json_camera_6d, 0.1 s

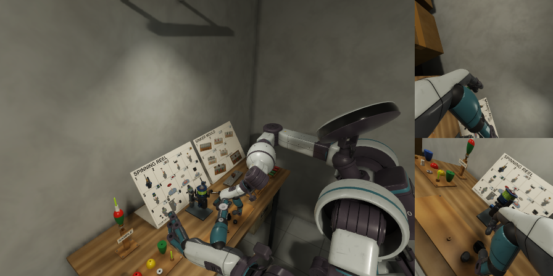R 102 371 1066, 0 91 42, -95 -14 29, 25, tips 24 27 133, 25 90 135, 9 54 93. L -23 194 565, -14 -51 85, 96 -28 -1, 119, tips 21 14 152, 30 -130 154, 6 -130 154. Base. Camera 817, -3 -91 -41
{"right": {"position": [0.102, 0.371, 1.066], "rotation": [-0.316, 0.402, -0.860, -0.949, -0.136, 0.285], "gripper": 0.025, "thumb": [0.024, 0.027, 0.133], "index": [0.025, 0.090, 0.135], "middle": [0.009, 0.054, 0.093]}, "left": {"position": [-0.023, 0.194, 0.565], "rotation": [-0.245, -0.810, -0.532, 0.959, -0.283, -0.011], "gripper": 0.119, "thumb": [0.021, 0.014, 0.152], "index": [0.030, -0.130, 0.154], "middle": [0.006, -0.130, 0.154]}, "base": [0.000, 0.000, 0.000]}

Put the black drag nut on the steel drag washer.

{"right": {"position": [0.103, 0.375, 1.067], "rotation": [-0.316, 0.401, -0.860, -0.949, -0.136, 0.285], "gripper": 0.025, "thumb": [0.024, 0.027, 0.134], "index": [0.025, 0.090, 0.135], "middle": [0.009, 0.054, 0.093]}, "left": {"position": [-0.022, 0.194, 0.566], "rotation": [-0.245, -0.811, -0.532, 0.959, -0.283, -0.011], "gripper": 0.119, "thumb": [0.021, 0.013, 0.152], "index": [0.030, -0.130, 0.154], "middle": [0.006, -0.130, 0.154]}, "base": [0.000, 0.000, 0.000]}
